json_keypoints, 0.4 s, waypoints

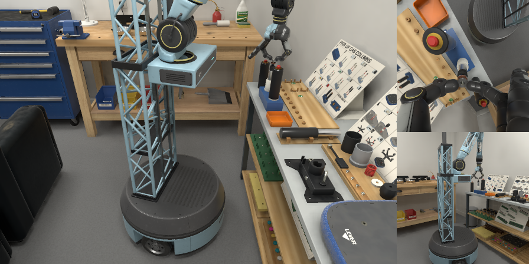R 448 309 975, 0 0 -100, -96 28 0, 15, tips 0 -21 158, 30 113 167, 0 17 160, -30 114 166. Base. Camera 493 -1124 1450, -24 80 -55, 96 29 1
{"arm": {"points": [448.3, 309.3, 1094.9, 464.8, 304.2, 974.9, 431.6, 313.8, 974.9], "thumb": [0.0, -20.7, 158.1], "index": [30.3, 113.0, 166.7], "middle": [0.0, 17.2, 160.3], "ring": [-30.3, 113.6, 166.1]}, "base": [0.0, 0.0, 0.000]}

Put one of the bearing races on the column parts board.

{"arm": {"points": [448.5, 310.0, 1104.4, 458.4, 306.5, 984.5, 439.2, 312.2, 984.4], "thumb": [0.0, -19.1, 157.7], "index": [30.3, 117.8, 162.6], "middle": [0.0, 15.2, 159.4], "ring": [-30.3, 113.3, 166.3]}}
